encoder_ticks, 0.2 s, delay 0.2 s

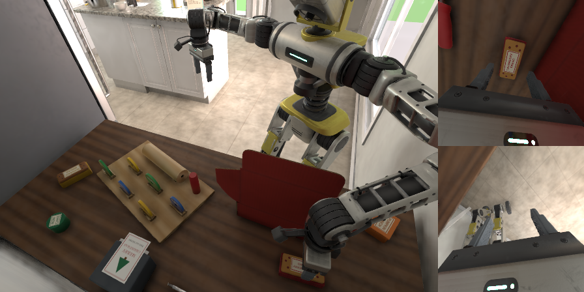R joints 93 78 -72 129 -76 105 -127, 310 -300 1053, 0 0 -100, 0 -100 0, 80. L joints 97 67 -111 88 93 -76 -31, 451 415 900, 0 0 -100, -77 -63 0, 71. Torso joints 417. Base. Camera 715 487 1519, -35 -61 -71, -84 55 -6
3101,2937,1231,3518,1184,3247,603,80,3154,2813,782,3047,3111,1187,1695,71,417,0,0,2048

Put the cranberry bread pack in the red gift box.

3100,2938,1230,3519,1183,3247,603,80,3081,2782,735,3006,3107,1300,1687,65,417,0,0,2048
